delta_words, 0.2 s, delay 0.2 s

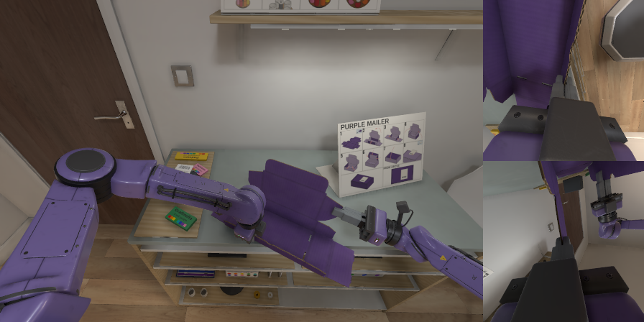R 290 502 358, -87 -1 49, -49 -4 -87, 2. L 31 599 332, 8 99 15, -49 17 -86, 6. Base. Head 14 41. Camera 1466, 0 65 76, 100 0 0

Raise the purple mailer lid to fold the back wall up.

R right 31 down 20 away 56 tipnear 25 cw 2 tipleft 13 close 2 L right 5 away 7 tipnear 8 tipleft 5 close 6 B500500500
